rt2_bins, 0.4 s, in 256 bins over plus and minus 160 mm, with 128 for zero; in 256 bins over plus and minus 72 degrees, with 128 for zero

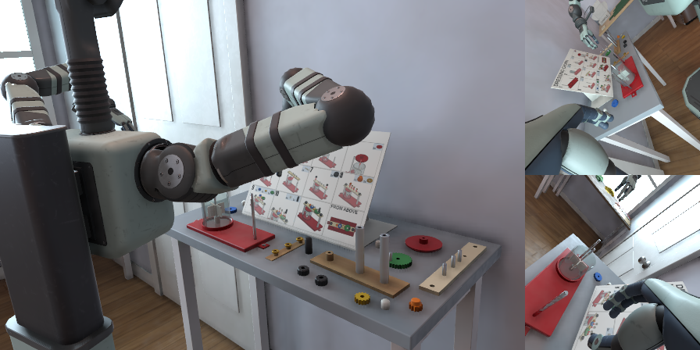R 384 -206 195, 5 5 -100, 50 87 7, 31, tips 13 17 105, 20 61 105, 6 61 105, -8 33 55. L 419 380 229, -1 -1 -100, -17 98 -1, 81, tips 12 11 103, 20 -90 104, 5 -89 105, -8 -34 55. Base. Camera -477 -715 469, 81 51 -27, 52 -85 -7

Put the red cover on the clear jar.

0 141 41 134 127 129 114 156 128 128 128 128 128 128 128 128 128 128 128 128 128 128 128 128 128 128 0 128 128 128 128 128 128 128 128 128 128 128 128 128 128 128
